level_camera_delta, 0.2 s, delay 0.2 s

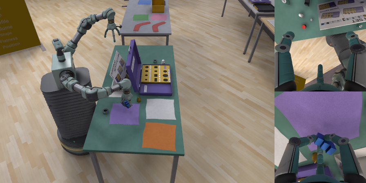R -126 1276 1288, 0 100 0, -56 0 83, 23, tips 0 -19 145, 17 10 146, -17 10 146. L -271 942 1901, 0 100 0, 27 0 -96, 142, tips 0 82 147, 71 -41 147, -71 -41 147. Base. Camera 1354, -2 66 75, 100 4 0

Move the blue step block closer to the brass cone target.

R551501480500533499485t500510495i482492490m520492490 L500500500500500500500
